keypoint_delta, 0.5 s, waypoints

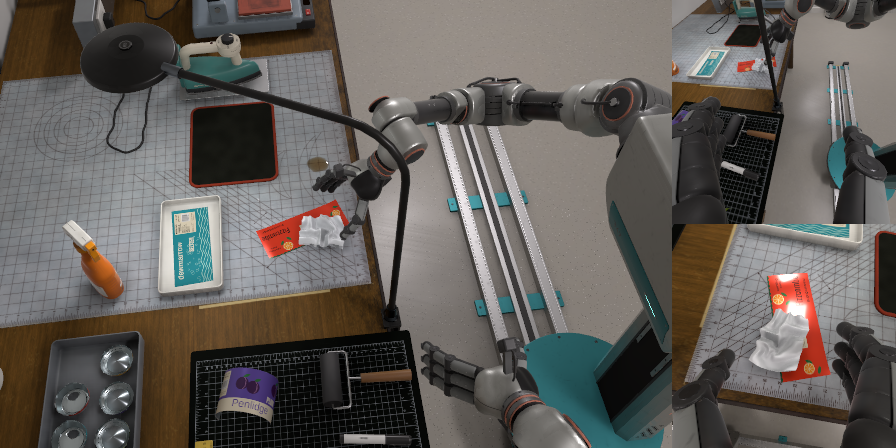R -23 1193 850, -61 78 -14, -34 -10 93, 109, tips 0 -64 145, 23 63 147, 0 63 147, -23 63 147. L 198 987 421, -26 56 79, 96 12 24, 126, tips 0 76 145, 23 -74 147, 0 -74 147, -23 -74 147. Camera 1281, -2 83 56, 100 2 0

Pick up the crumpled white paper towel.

R498504496501501496499499504t500500500i500500500m500500500r500500500 L500500500501500500501500500
